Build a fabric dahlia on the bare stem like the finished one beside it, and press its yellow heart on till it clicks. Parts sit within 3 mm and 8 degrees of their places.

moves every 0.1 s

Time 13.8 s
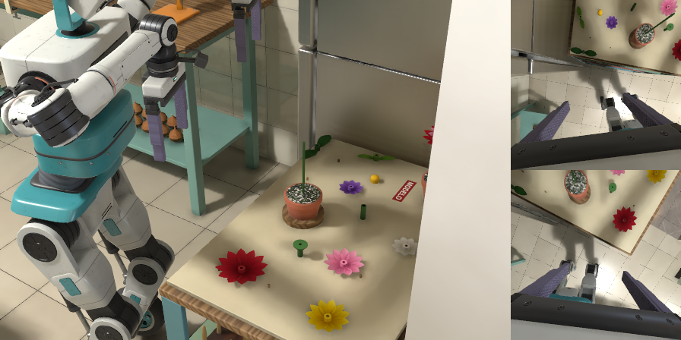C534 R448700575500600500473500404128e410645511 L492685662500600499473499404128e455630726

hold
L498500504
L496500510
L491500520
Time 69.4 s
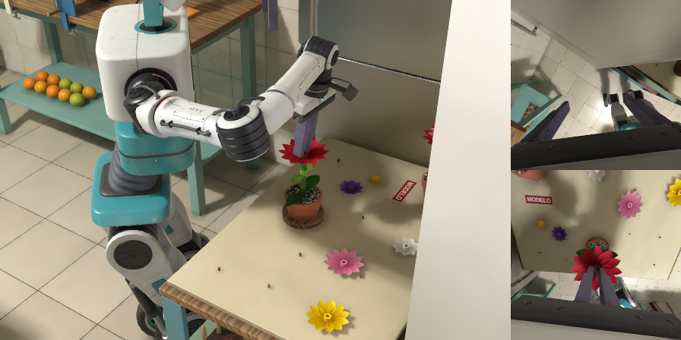C534 R522716585487599511437500422018e491658515 L507685711500600499511499401128e448637755

hold
hold
hold
R500496500
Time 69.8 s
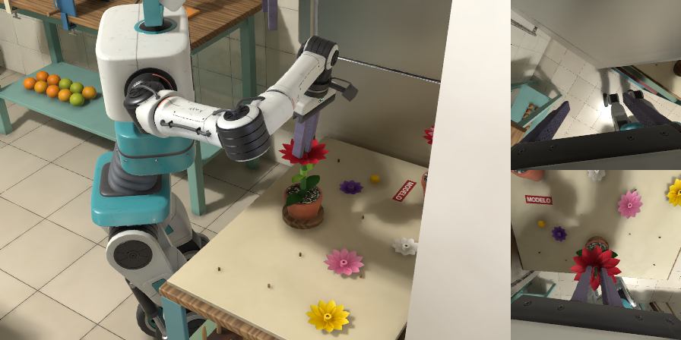C534 R522716585487599511437500422022e491658515 L507685711500600499511499401128e448637755

R500489500
R501479497e498489502
R504468492499499500500
R509471480499498499500
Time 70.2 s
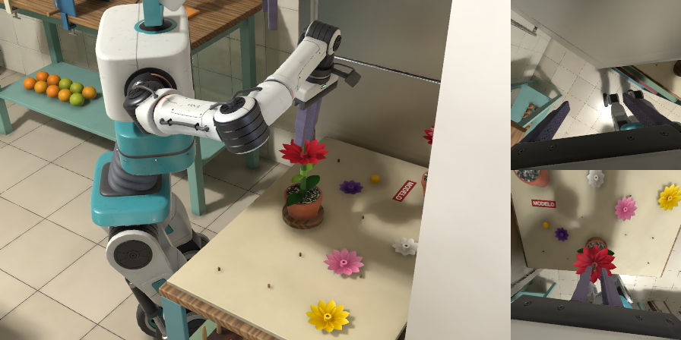C534 R523705583487599510438500422022e490654515 L507685711500600499511499401128e448637755

R516487465498498498500
R520505456498499497500
R520520457498499497500
R518529461497498497500
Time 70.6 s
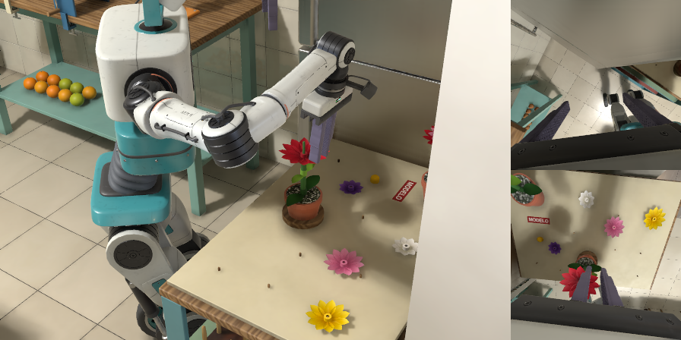C534 R531709565491599508439501420022e485658510 L507685711500600499511499401128e448637755

R516535465497497497500e489513489
R515538468497498497500e489512490
R515540470498498497500e490513491
R514541471498498496500
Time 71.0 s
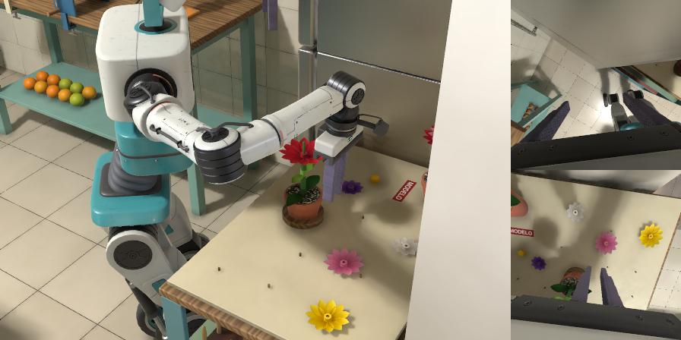C534 R537726551495600504443500418022e480664506 L507685711500600499511499401128e448637754

R513542472497498496500
R512542474497498496500
R512542477498498497500
R509537482499499498500
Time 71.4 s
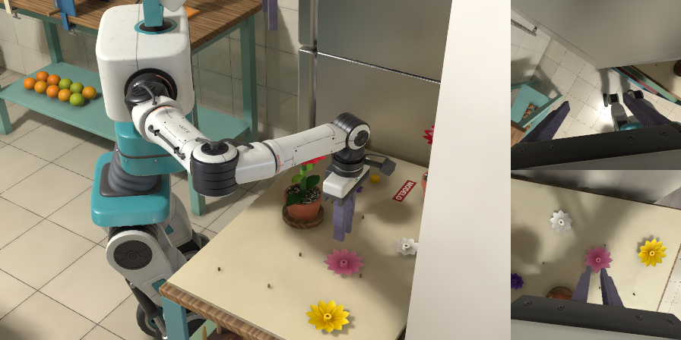C534 R542744540499600501445500417022e478670503 L507685711500600499511499401128e448637754

R505528490
R502518496
R501511499499500499500
R500506500
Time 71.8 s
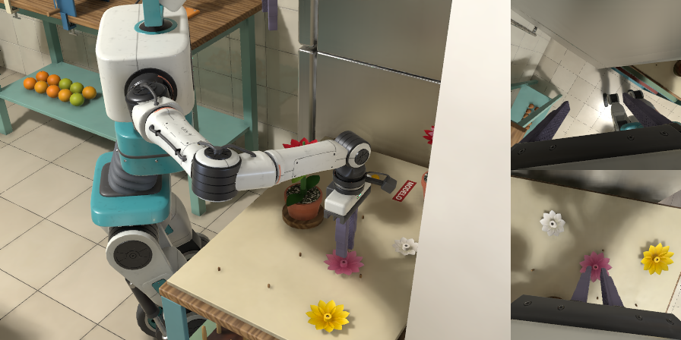C534 R543752538500600500445500417022e478672503 L507685711500600499511499401128e448637754

hold
hold
hold
R500505501
R500512501
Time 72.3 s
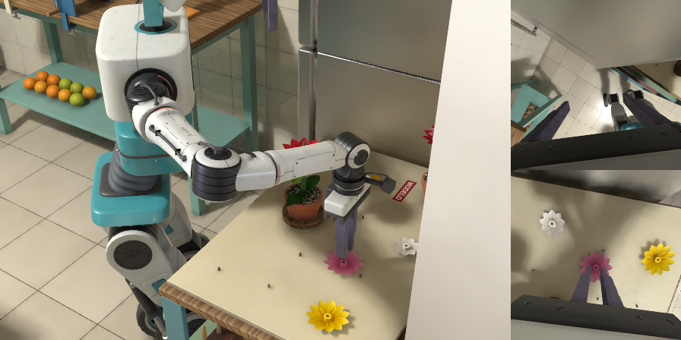C534 R543753538500600500445500417022e478673503 L507685711500600499511499401128e448637754

R499516501
R500517500
R500514500
R500509500
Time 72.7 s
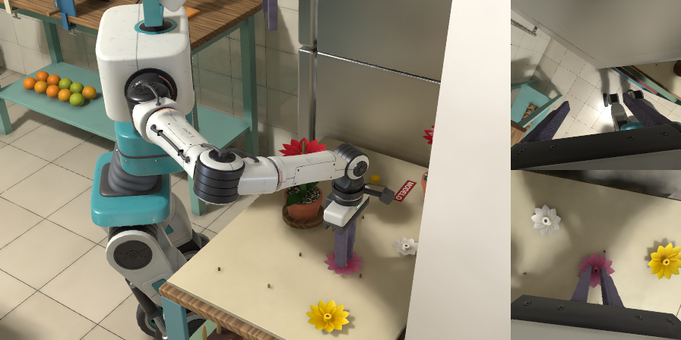C534 R543760539500600500445500417022e479674504 L507685711500600499511499401128e448637754

R500504500e500497501
hold
hold
hold
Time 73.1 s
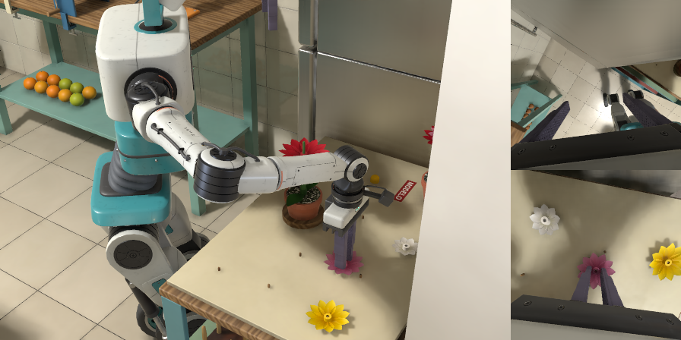C534 R543760539500600500445500417022e479674504 L507685711500600499511499401128e448637755

R500501500500500500489
hold
hold
hold
R500499500
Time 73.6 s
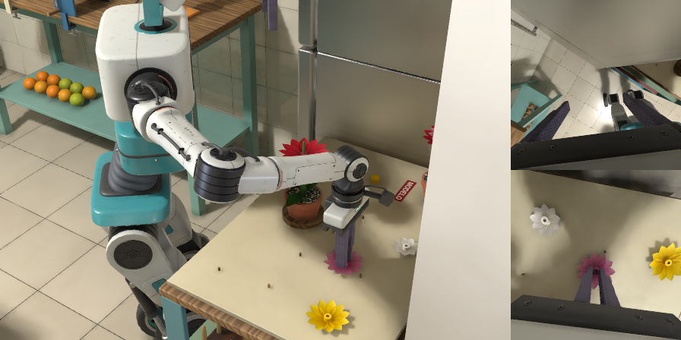C534 R543760539500600500445500417015e479674504 L507685711500600499511499401128e448637755

R500492500
R500481501
R498466505
R496454509500501500500
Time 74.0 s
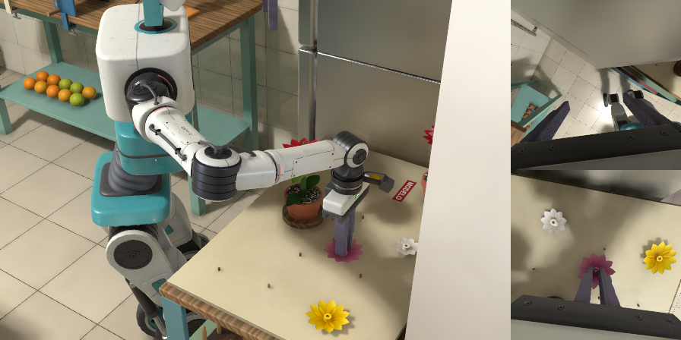C534 R542750540501600500445500417015e478672503 L507685711500600499511499401128e448637755

R494448513500503501500
R493447515500504501500
R493447516500504501500
R493448518500504501500e506482506
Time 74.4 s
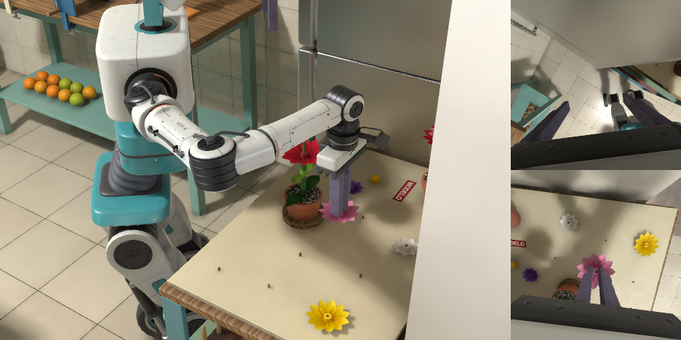C534 R540726547500600500440500420015e478667504 L507685711500600499511499401128e448637755

R491449521500504500500e506480507
R489451524500505500500
R487457530500504501500
R485465536500503501500
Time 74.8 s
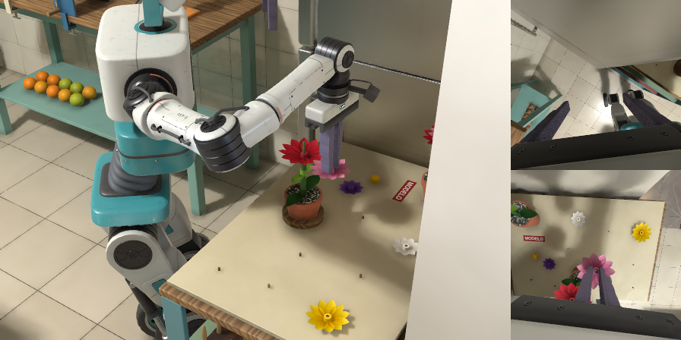C534 R535706558500600500435500424015e481659507 L507685711500600499511499401128e448637754

R483478537
R484491535501502500500
R489498525
R494500515
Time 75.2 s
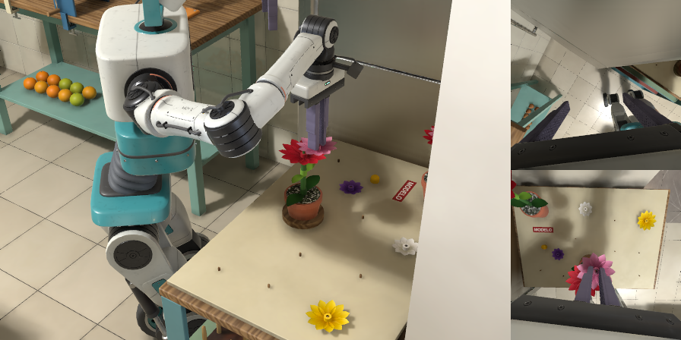C534 R529702571500600500433500425015e486654512 L507685711500600499511499401128e448637754

R497501508e501495503
R498501504
hold
hold
hold
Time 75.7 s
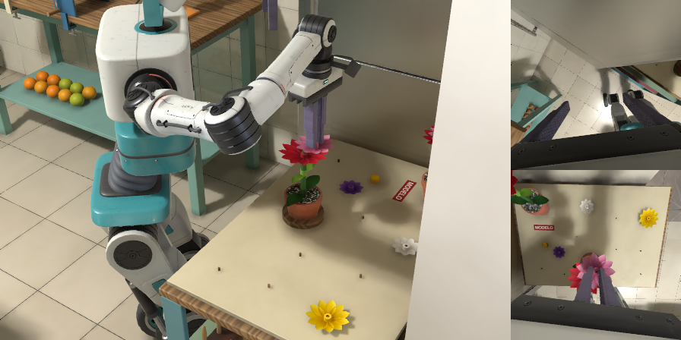C534 R528702573500600500433500425015e486653513 L507685711500600499511499401128e448637754

R497500506
R494500514
R491501520
R490502521
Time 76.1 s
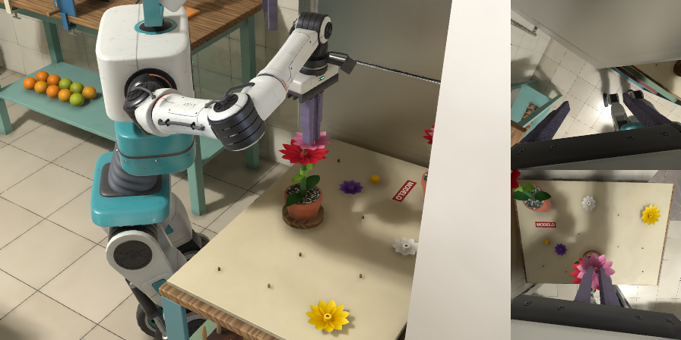C534 R526702578500600500433500425015e488652515 L507685711500600499511499401128e448637754

R491502518
R494503513
R496504508
R498504504
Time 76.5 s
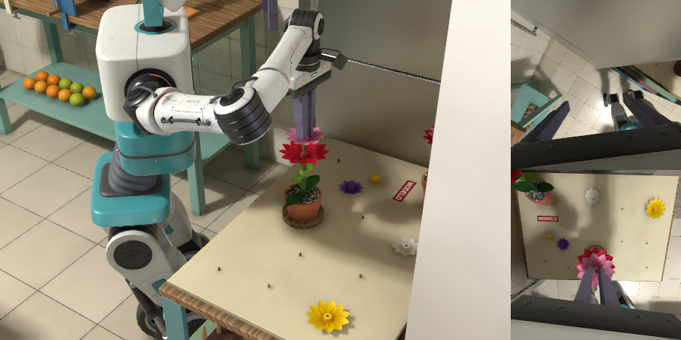C534 R523704584500600500433500425015e491651518 L507685711500600499511499401128e448637754

R500506502500499500500
R500509500
R500516500
R500521500
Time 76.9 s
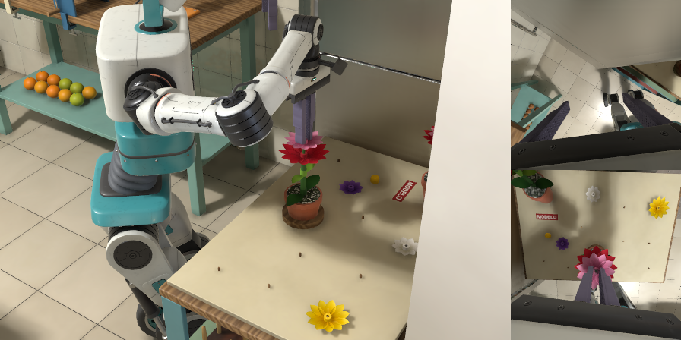C534 R523708585500600500434500425015e491653517 L507685711500600499511499401128e448637754

R500518500
R500510499
hold
R500501500
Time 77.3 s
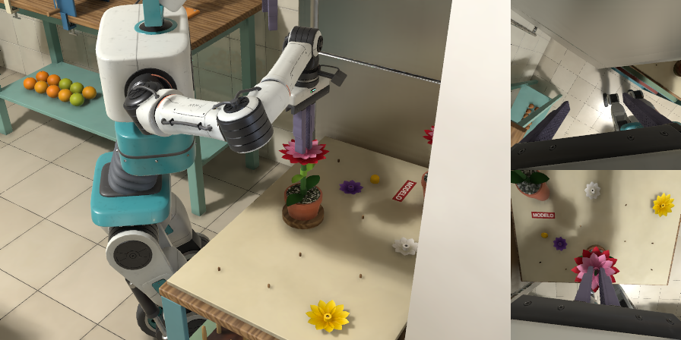C534 R523713584500600500434500425015e491655517 L507685711500600499511499401128e448637754

hold
hold
R500499500500500500510
R500499500500500500507
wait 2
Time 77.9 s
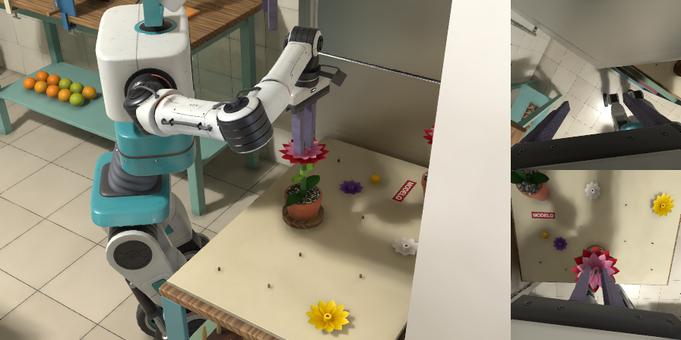C534 R523713584500600500434500425025e491655517 L507685711500600499511499401128e448637754

R500499500
R500492500
R503483499e499491502
R513478493e499490503
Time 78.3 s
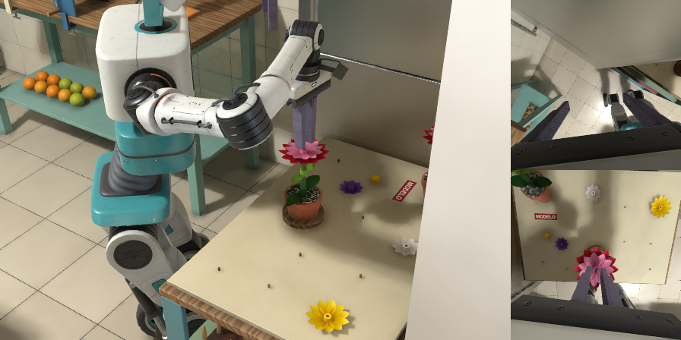C534 R524708584500600500434500425022e491653517 L507685711500600499511499401128e448637754

R526479485500499500500e500494503
R537492479500498500500e503501503
R543507475500497500500
R544520475499497500500
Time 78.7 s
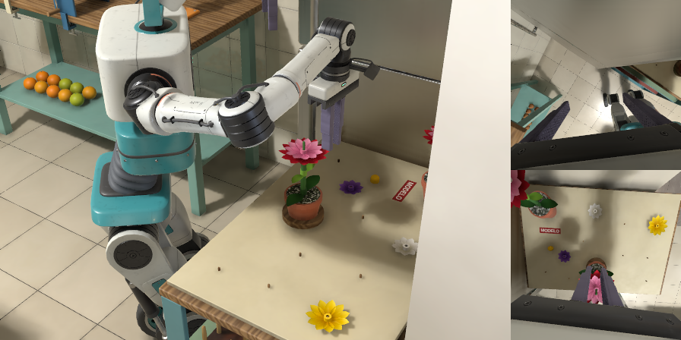C534 R540707574500600501437500423022e492653518 L507685711500600499511499401128e448637755

R542528476499497500500
R540532478500497499500
R539534478500498499500
R538536478499498499500
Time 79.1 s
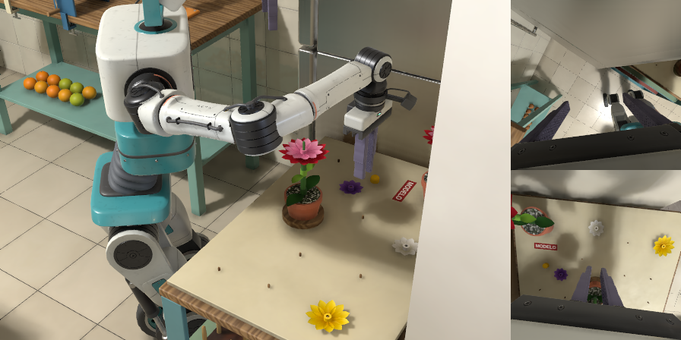C534 R557720564499600501439500420022e496659520 L507685711500600499511499401128e448637755

R537538479499497499500
R536538480500496499500
R536539481500496498500
R534540482
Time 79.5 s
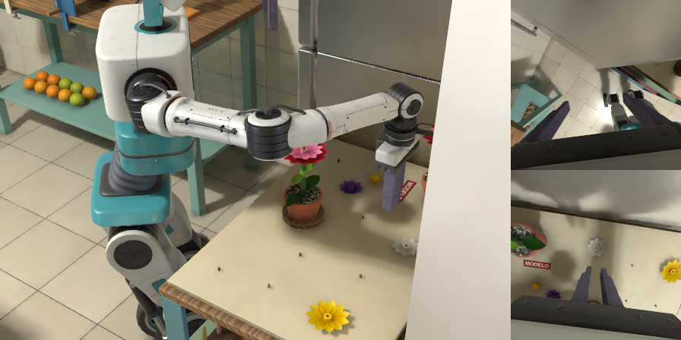C534 R573737556499600501444500417022e503666526 L507685711500600499511499401128e448637755

R531540483499498499500
R522535488
R512528494
R505518498
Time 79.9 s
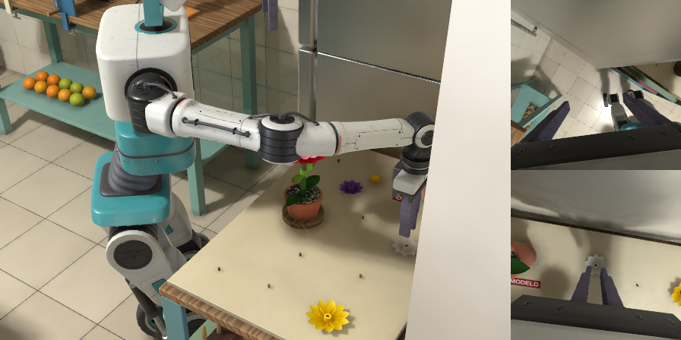C534 R580750551499600500445500417022e508674534 L507685711500600499511499401128e448637755

R501510500
hold
R500501500
hold
hold
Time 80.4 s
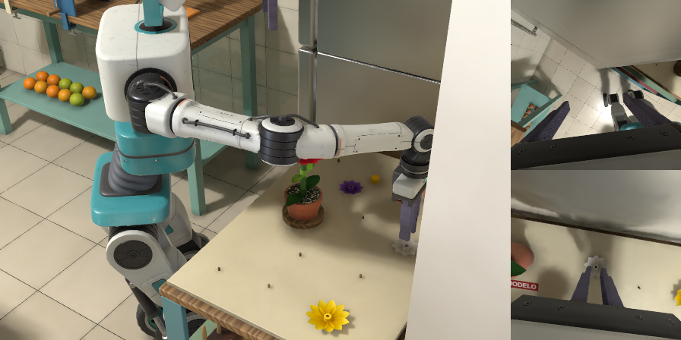C534 R580752551500600500445500417022e508675534 L507685711500600499511499401128e448637755

R500506500
R501512500
R501517499e501505503
R500518500e502506503
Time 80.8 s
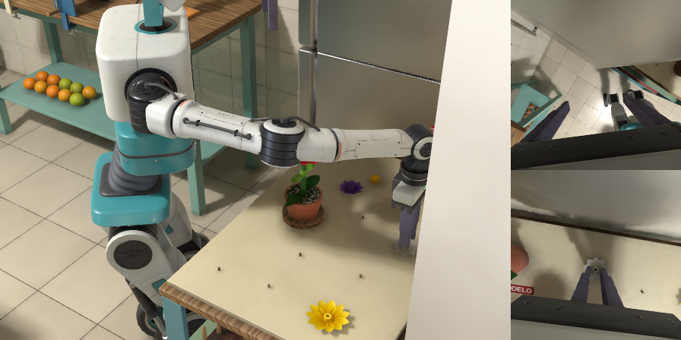C534 R581757551500600500445500417022e508677535 L507685711500600499511499401128e448637754

R500514500e501505502
R501509500
R500504500
hold
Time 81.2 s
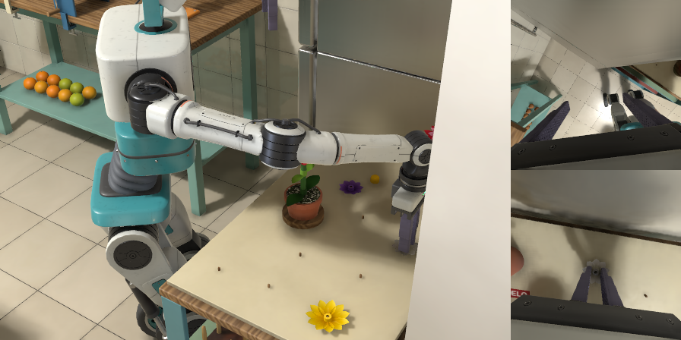C534 R581760551500600500445500417022e509678536 L507685711500600499511499401128e448637754

hold
hold
R500501500500500500489
hold
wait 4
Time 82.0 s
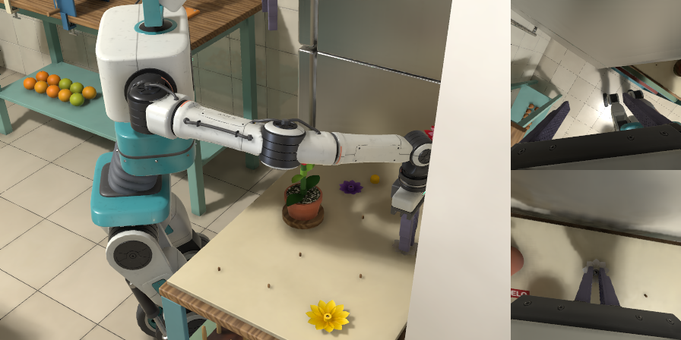C534 R581760551500600500445500417014e509678535 L507685711500600499511499401128e448637754

R500496500
R500488500
R496475503
R487462508500501500500
